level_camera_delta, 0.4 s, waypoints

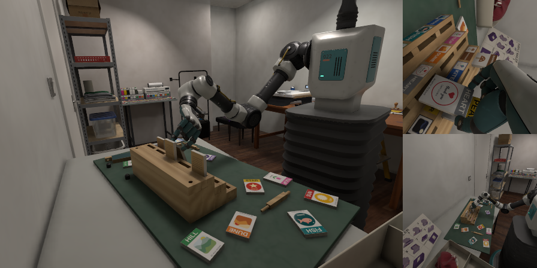R -84 228 651, -58 68 -45, 67 8 -74, 34, tips 15 13 124, 15 78 125, 6 45 63, -10 42 56, -22 42 51. Base. Camera 387, -1 29 96, 100 4 0

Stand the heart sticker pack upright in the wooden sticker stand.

R499504501497502497485t501516498i501486498m500500500r500500500l501499501 B500500500
